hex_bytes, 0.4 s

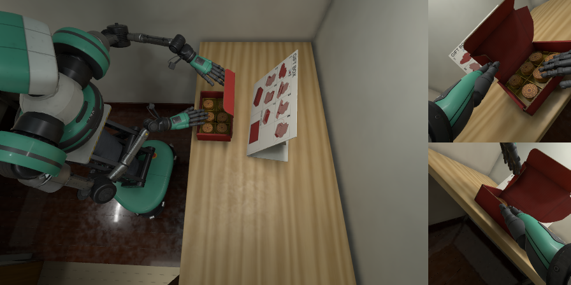R -155 975 536, 32 93 19, 87 -37 32, 30, tips 56 104 74, 27 144 97, 4 153 102, -18 147 96, -40 124 84. L -57 859 696, 19 98 -9, -89 21 41, 30, tips 55 -104 75, 30 -145 95, 5 -153 102, -17 -146 97, -40 -123 85. Base. Camera 1758, -3 92 40, 100 3 0

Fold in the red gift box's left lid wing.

800800800800800800B208008008008008008008008008007FE7F28098007F18065B092585780783C91DAEC8008008007EA80D807800800800800800800800800800800800800
